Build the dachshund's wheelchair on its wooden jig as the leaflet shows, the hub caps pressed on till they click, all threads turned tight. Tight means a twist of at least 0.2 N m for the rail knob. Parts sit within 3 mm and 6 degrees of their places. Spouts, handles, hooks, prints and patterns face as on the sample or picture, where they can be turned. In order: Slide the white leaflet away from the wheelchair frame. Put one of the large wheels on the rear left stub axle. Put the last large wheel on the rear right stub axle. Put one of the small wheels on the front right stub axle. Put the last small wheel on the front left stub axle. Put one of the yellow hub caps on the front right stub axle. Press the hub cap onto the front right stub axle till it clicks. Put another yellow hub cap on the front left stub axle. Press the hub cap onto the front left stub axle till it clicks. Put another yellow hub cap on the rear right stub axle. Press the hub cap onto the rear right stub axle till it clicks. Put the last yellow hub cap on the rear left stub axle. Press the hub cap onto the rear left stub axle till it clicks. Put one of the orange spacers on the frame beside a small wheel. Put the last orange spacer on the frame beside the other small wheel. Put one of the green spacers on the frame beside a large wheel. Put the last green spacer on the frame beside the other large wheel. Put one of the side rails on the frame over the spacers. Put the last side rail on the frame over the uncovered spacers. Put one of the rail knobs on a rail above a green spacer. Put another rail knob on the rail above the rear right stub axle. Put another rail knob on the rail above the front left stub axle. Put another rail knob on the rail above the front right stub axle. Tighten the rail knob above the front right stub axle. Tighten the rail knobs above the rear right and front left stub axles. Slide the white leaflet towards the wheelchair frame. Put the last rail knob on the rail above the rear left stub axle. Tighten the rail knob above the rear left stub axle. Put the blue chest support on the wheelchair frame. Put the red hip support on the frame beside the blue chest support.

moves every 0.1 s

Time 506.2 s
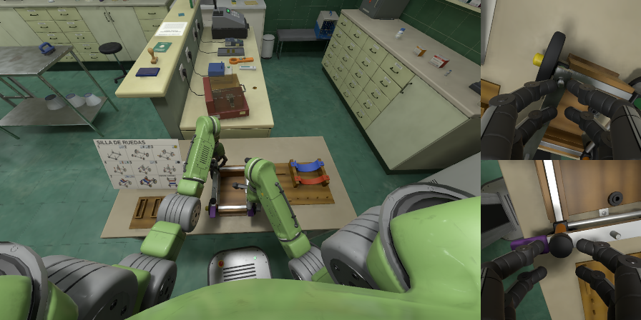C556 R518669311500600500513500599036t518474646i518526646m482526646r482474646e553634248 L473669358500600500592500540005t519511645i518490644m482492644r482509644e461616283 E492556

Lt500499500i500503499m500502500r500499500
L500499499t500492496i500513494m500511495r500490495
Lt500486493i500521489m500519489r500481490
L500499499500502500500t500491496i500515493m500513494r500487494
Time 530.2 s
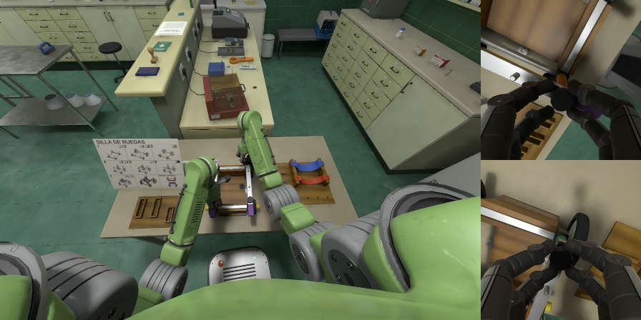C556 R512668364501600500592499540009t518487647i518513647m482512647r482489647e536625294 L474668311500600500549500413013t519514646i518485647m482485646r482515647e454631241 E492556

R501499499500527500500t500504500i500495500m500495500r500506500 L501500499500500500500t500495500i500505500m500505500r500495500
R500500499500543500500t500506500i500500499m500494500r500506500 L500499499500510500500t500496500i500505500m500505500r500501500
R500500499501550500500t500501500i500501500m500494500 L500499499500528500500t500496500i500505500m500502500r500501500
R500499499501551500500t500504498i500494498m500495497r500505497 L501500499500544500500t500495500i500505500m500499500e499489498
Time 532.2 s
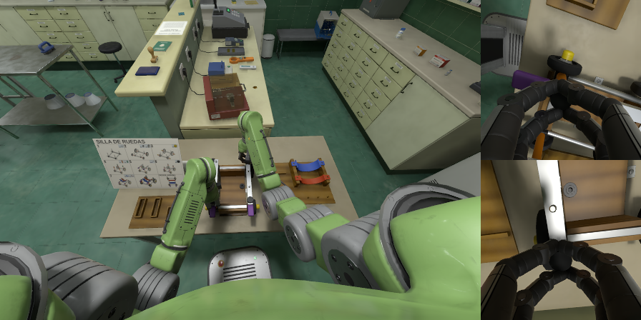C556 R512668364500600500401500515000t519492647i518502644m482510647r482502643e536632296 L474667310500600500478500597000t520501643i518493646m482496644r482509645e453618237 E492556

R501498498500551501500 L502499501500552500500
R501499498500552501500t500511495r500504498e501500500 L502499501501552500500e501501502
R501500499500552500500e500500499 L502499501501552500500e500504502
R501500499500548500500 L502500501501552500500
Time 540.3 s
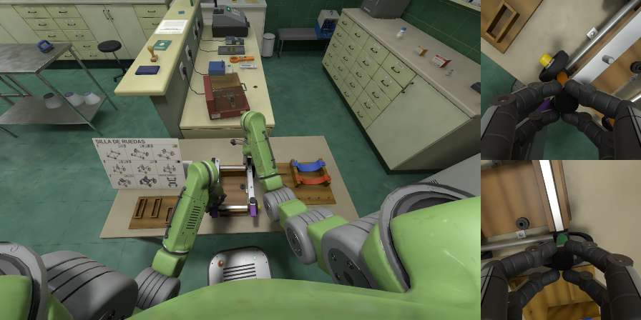C556 R515668362500600500513500599019t519482643i518516646m482515643r482485643e538633293 L476667307500600501572499569016t520518643i518486643m482487642r482514643e454623234 E492556

Ri500524504m500526506r500477506 Lt499526506i500469508m500474507r500527507
Rt500493502m500511502r500490502 Lt498511503i500488502m500487503r500512502
R501500501500499500500t500501501i500502499m500501500r500499500 Lt498499501i500499500m500499500r500501500
Rt500503501i500496499m500497500r500502500 Lt499494500i500504499m500503500r500497500
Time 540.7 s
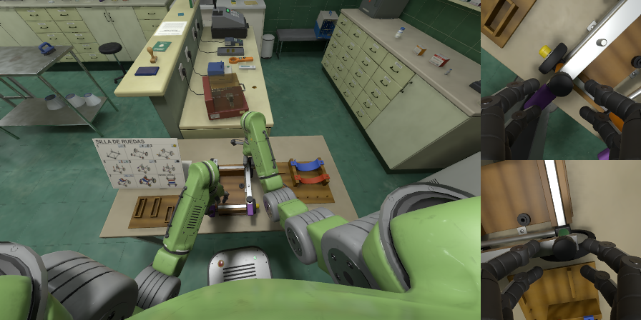C556 R514667363500600500513500599048t519469646i518533648m482532647r482469647e536633295 L476667308500600500572500569050t518534647i518467648m482468647r482532647e452623236 E492556

Rm500497500 Lt500494499i500504499
Rt500502501i500496500m500497500r500502500 Lm500503500r500497500
Rt500502500i500497500r500502500 Lt500498500i500503500
Rm500498500 Lt500498501m500502500r500498500
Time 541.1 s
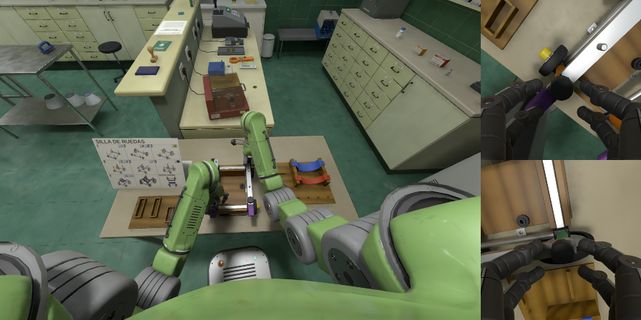C556 R515668363500600500512500599040t519472646i518528647m482529647r482471647e537633294 L476667307500600500572500569042t519529646i518471647m482471647r482529647e453623236 E492556

R502498498 Li500502500
R502498498r500501500 L501499498t500499500
R501499498m500499500r500501500 L501499499m500501500r500499500
Ri500499500r500501500 Lt500499500
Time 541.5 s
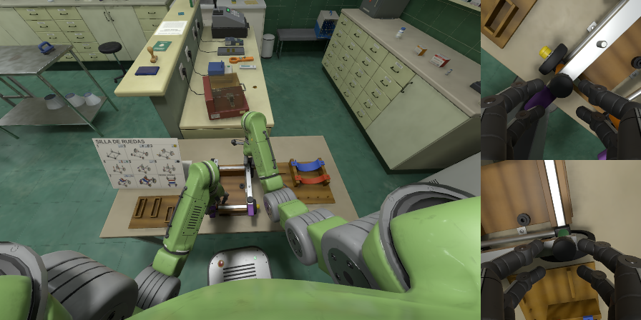C556 R515667363500600500513500599039t519472646i518528647m482528647r482472647e537633294 L477667307500600500572500569039t519527647i518472647m482473647r482528647e453623236 E492556

R500499499t500501501m500499500r500501500 Lt500499500i500501500m500501500r500499500
Rr500501500
R501499499500499500500t500502500i500497499m500497500r500503500 Lt500497500i500503500m500503500r500497500
R501499500500493500500t500504499i500493498m500494499r500505499 L501500498t500494499i500509498m500509498r500491498
R501499501500487500500t499510497i500484495m500485496r500514496 Lt500498500i500503500m500502500r500497500
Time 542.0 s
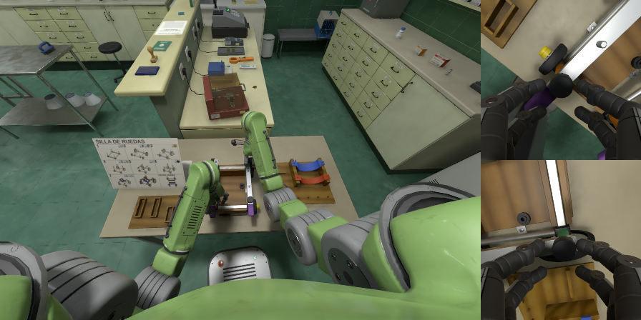C556 R515667363500600500508500600034t519475646i518525646m482525647r482475647e537633294 L477667307500600500572500569032t519524647i518476647m482476646r482524647e453623236 E492556

R502499501500484500500t500503499i500496499m500496499r500504499 Lt500494500i500506500m500506500r500494500
R501499501500483500500t500498501i500501501m500504501r500497501 L499500499500501500500t500490501i500509501m500509501r500491501
R500499501500483501500i500502501 L499500497500508500500t500490497i500515495m500515495r500485495
R501499501500483501500m500505501 L498499496500515500500t500480490i500531484m500529485r500471485
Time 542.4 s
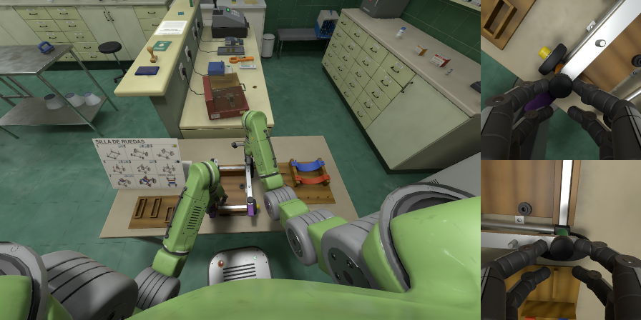C556 R515667364499600500483500599031t519477646i518524647m482523646r482478646e537632295 L476667306500600500576500565023t519519648i518480648m482486646r482514646e452622235 E492556

R501498502501483500500i500501500 L498499497500518500500t500469480i500545469m500538473r500462472
R500499502501483500500 L498498498501518500500t500467480m500529479r500470478
R500499502500483500500 L498498498501518500500t499465480i500545470m500531479r500469479
R500498501500483500500 L498497498501518500500
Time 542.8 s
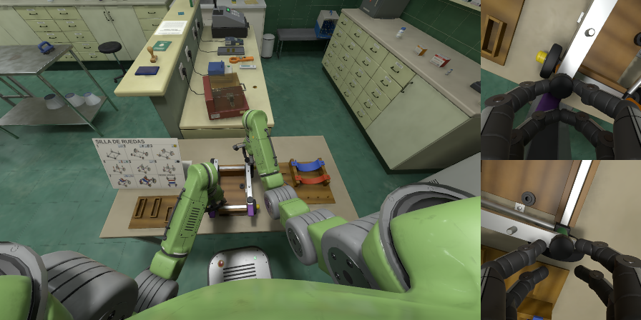C556 R516667365499600500458500591033t519476647i518525647m482524647r482476646e537631296 L475668306500600500590500543019t520518645i518482646m482495640r482505640e452621234 E492556

R500498501500483500500 L498497498500519500500
R500499501500483500500i500499500 L498498498500518500500
R499499502501484500500 L499498498501511500500
R499499502500485500500
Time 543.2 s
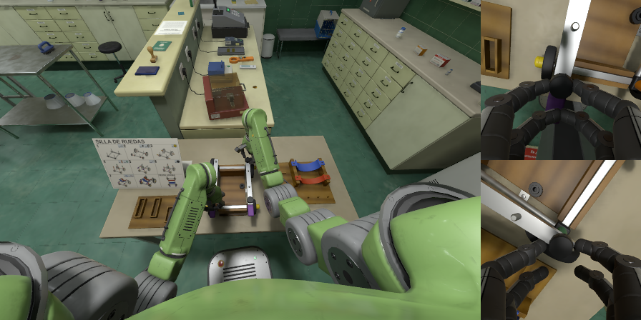C556 R515667366499600500436500577032t519476647i518524647m482524647r482476646e537630297 L475668306500600500598500521019t519518646i518482646m482495641r482505641e452620233 E492556

R499500501500490500500
R500500499
hold
hold
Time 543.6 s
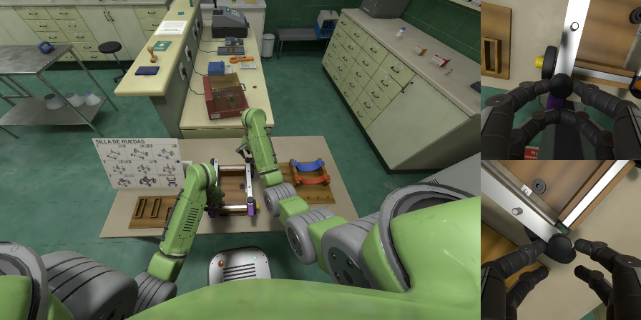C556 R515667367499600500430500571032t519476647i518524647m482524647r482476646e537629297 L475668305500600500598500521019t519518646i518482646m482495641r482505641e452620233 E492556

hold
Rt500506500i500494500m500495500r500505500
Rt500511500i500489500m500489500r500511500
Rt500505499i500493498m500493499r500507499
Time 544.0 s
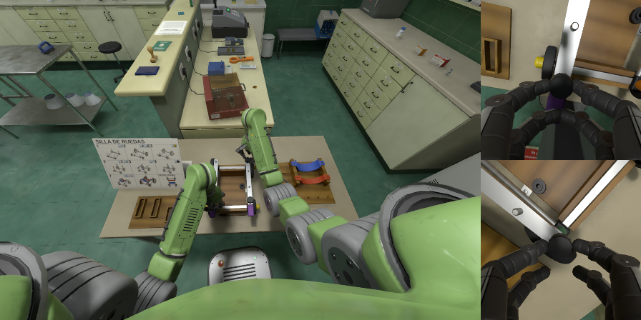C556 R515667367499600500430500571024t519480647i518520647m482520647r482480647e537630297 L475668305500600500598500521019t519518646i518482646m482495641r482505641e452620233 E492556

Rt500515493i500478490m500479491r500521491
Rt500527485i500462477m500466479r500534479
Rt500533480i500455469m500462473r500537473
R501498498500504500500t500531481i500456470m500472480r500528480
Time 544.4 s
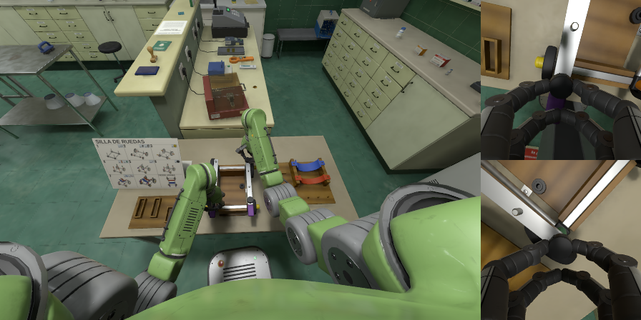C556 R515668367499600499430500571020t519482646i518518646m482505640r482495640e537630297 L475668305500600500598500521019t519518646i518482646m482495641r482505641e452620233 E492556

R501497497500512500500t499534481i500453469m500470480r500530480 Lt499467481i501546469
R501497497500514500500t499533482 Li501546469
R501497498500510500500 Li501546470r500469478
R501497499500508500500 Lt499466481i501546470
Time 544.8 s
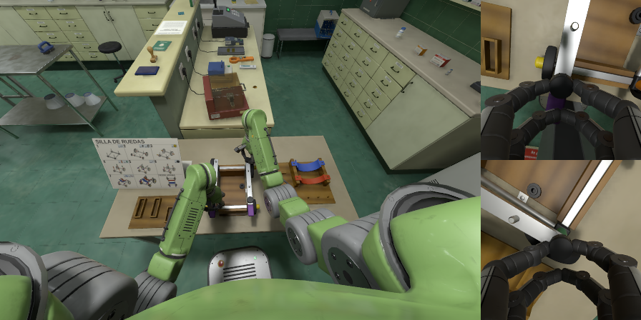C556 R516668366500600499442500582019t517483646i518518646m482505641r482496641e537630296 L475668305500600500598500521019t519518646i518482646m482495641r482505641e452620233 E492556

R501497498500507500500 Li501546470
R502497498500507500500 Li501546470
R502497499500507500500 Li502546470
R502497498500510500500 Li502546470
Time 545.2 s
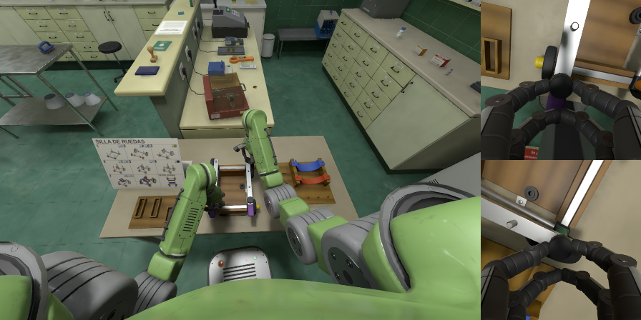C556 R516668366500600499450500587019t516482646i518517646m482505641r482496641e537631296 L475668305500600500598500521019t519518646i518482646m482495641r482505641e452620233 E492556

R502497497501515500500t503534481m500470479r500530479 Li502546470
R502497497501518500500 Li502546469
R502497496500519501500i499454469 Li502546469
R501498496500520501500i499454469 Li502546469
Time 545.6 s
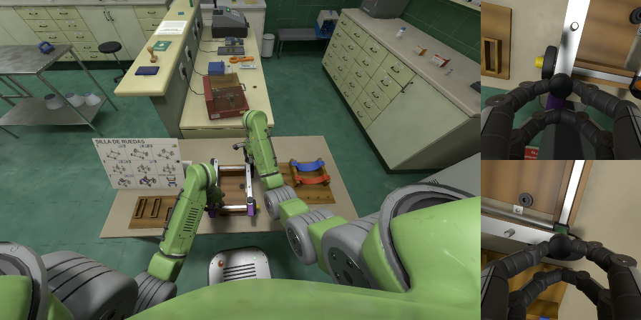C556 R516668365500600500471500596020t517482646i518518646m482505641r482496641e538632295 L475668305500600500598500521019t519517646i518482646m482495641r482505641e452620233 E492556

R501498496500520500500i498453469 Li502546469
R501497496500520500500i498454469 Li502546469
R500498496500520500500i498453469 Li502546469
R500498496500516501500i498453469 Li502546469
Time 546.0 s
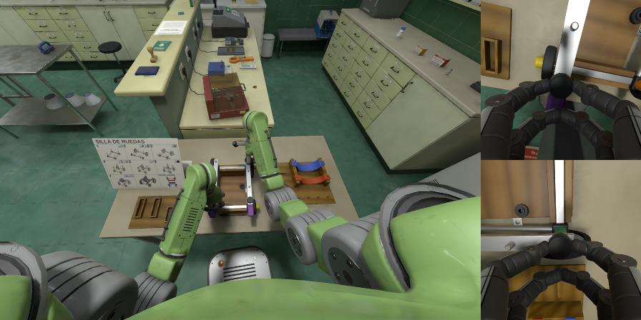C556 R517668364500600501499499600019t517483646i518518646m482505641r482496641e538632294 L474668305500600500598500521019t519517645i518482646m482495641r482505641e452620233 E492556

R499498497500509501500i498454469 Li502546469
Ri498454469 L500497499i502546469
Ri498454469 Lt498467481i502546469
Ri498454469 Li502546469
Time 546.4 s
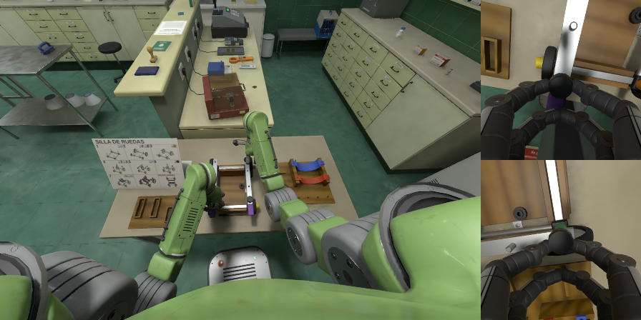C556 R517668364500600501507499600017t519484646i518517646m482505641r482496641e537633294 L474667305500600500598500522019t519517646i518482646m482495641r482505641e451620233 E492556

Rt500532481i498454469 Li503546469
R499499498500500500500i498454469 Lt499467481i503546469
Ri498455469 Li503546469
Ri498455469 Li503546469
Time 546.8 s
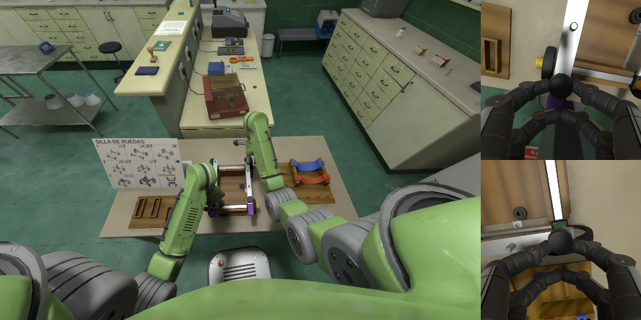C556 R517668364500600500507500600017t518484645i518517646m482505641r482496641e538633294 L474667306500600500598500522019t519517646i518482646m482495641r482505641e452620233 E492556

Ri498455469 Li503546469
R500499498500500500500i498455469 Li503546469
Ri498455469 Li503546469
Rt501531482r500529479 Lm500530478
Rm500471479 Lm500529478r500470478
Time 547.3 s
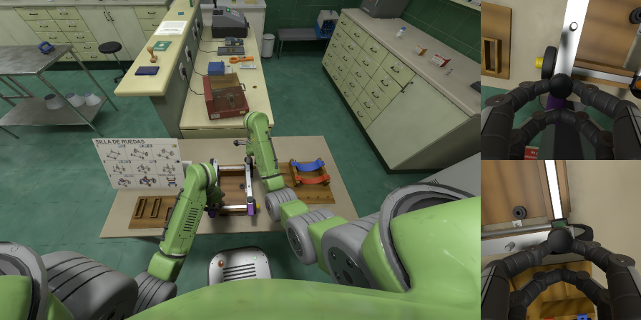C556 R518668364501600501508499600015t518484645i518516646m482505641r482496641e538633294 L474667306500600500598500521019t519517646i518482646m482495641r482505641e452620233 E492556

R497498499t501523488i500466481m500479486r500520486 Lt499476488i500535481m500521486r500479486
R496497499500499501500t500507497i500489496m500496497r500504497 Lt500493498i500512497m500505497r500495497
R495497498t500499500i500501500m500504500r500496500 Lt500501500i500500501m500496500r500504500
R495497498500499501500t500499500i500501500m500505500r500496500 Lt500501500i500499500m500495500r500505500
Rt500499500i500501500m500505501r500495501 Lt500501499i500499499m500495500r500505500
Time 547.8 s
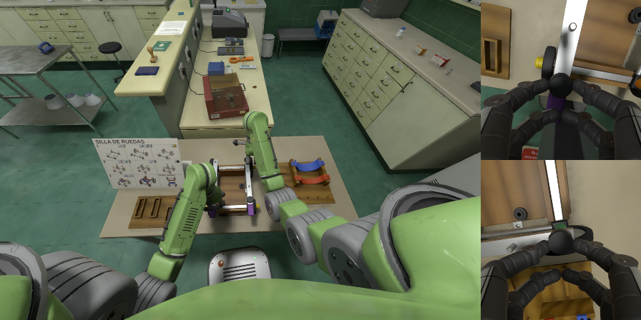C556 R517668364500600501508499600023t518481646i518520647m482509641r482492641e538633294 L474667306500600500598500521025t519520646i518479647m482491641r482509641e451620233 E492556

Rt500499499i500500499 Lt500501499i500499498
Rt500495499i500504499m500509502r500490502 Lt500506500i500496499m500490502r500509502
Rt500492500i500506499m500513503r500487503 Lt499508501i500494500m500487504r500513504
Rt500492501i500506500m500513504r500487504 Li500495500m500487504r500513504
